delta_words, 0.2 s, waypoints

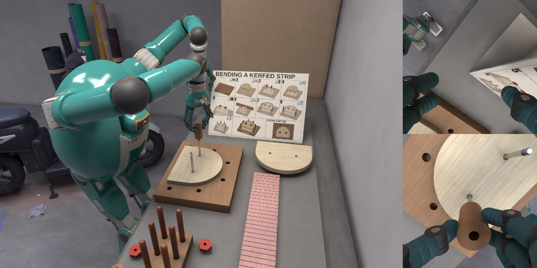R -40 541 908, -2 100 -4, -86 -3 -50, 20, tips 0 -18 145, 12 19 146, -12 19 146. L -28 514 1184, 0 100 0, 93 0 37, 62, tips 0 40 146, 12 -39 147, -12 -39 147. Base. Camera 739, -3 53 85, 100 6 0

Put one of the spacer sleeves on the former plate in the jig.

R right 1 down 5 near 1 tipaway 0 close 14t500519492i500484494m500484494 L right 0 open 1t500500500i500500500m500500499
